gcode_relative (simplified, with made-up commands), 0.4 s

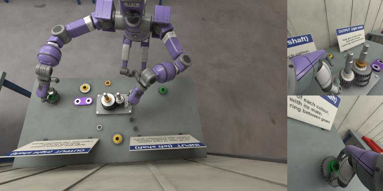R 628 -507 29, 1 2 -100, 87 -49 0, 17, tips 17 24 107, 18 68 108, 6 44 63, -10 42 56. L 627 16 138, -6 -49 -87, -99 12 0, 27, tips 16 -18 107, 16 -76 107, 7 -43 74, -10 -40 66. Base. Camera 892 99 944, -35 2 -93, -9 99 6

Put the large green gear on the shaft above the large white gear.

T1 G91 G1 X1.4 Y45.1 Z51.1 A0.2 B-0.2 C5.6 S1.4
